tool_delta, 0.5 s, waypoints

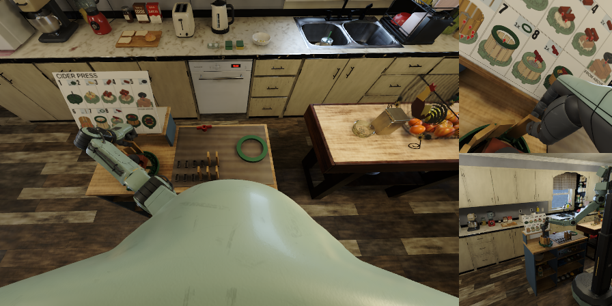R -512 736 489, 1 100 5, 12 -5 99, 0, tips 20 43 148, 22 67 150, 8 54 75, -14 52 67. Base. Camera 1743, 0 87 50, 100 0 0

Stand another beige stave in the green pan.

R500500511502501500500t501509496i501491497m500500500r500500500 B500500500
